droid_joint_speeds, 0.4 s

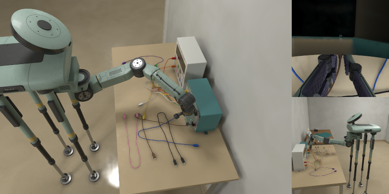R joints -15 103 95 74 -92 -82 -60, 848 -230 61, 23 0 -97, 1 -100 0, 12. Torso joints 603. Base. Camera 477 -896 1175, 9 63 -77, 99 -14 0

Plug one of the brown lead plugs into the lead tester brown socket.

[0.04, -0.02, 0.00, -0.11, 0.01, -0.01, 0.06, 1.00, 0.000, -0.001, 0.000, 0.000]
